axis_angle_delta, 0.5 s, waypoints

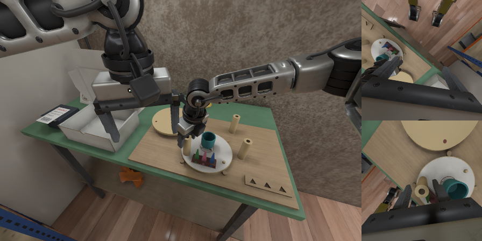R 454 -112 103, 15 9 -99, 51 -86 0, 54. L 341 10 282, 0 0 -100, 0 100 0, 110. Base. Camera 123 -18 483, 75 -16 -64, -21 -98 0

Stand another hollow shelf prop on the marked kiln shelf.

right position: -0.4 -2.0 5.0; rotation: -0.14 0.08 0.99 0.1
left position: 0.1 0.1 0.0
base: 0.0 0.0 0.0
